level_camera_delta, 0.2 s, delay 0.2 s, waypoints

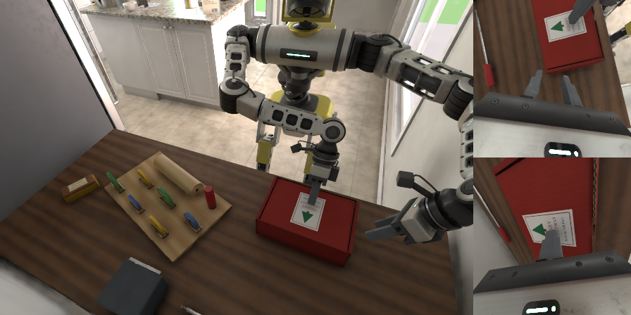R 182 611 420, -20 88 -42, 38 47 80, 0. L 285 534 280, -47 86 22, 73 24 64, 38. Base. Camera 1519, -4 71 70, 100 6 0

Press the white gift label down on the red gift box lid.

R495506488500500500500 L499500500501500500500 B500500500
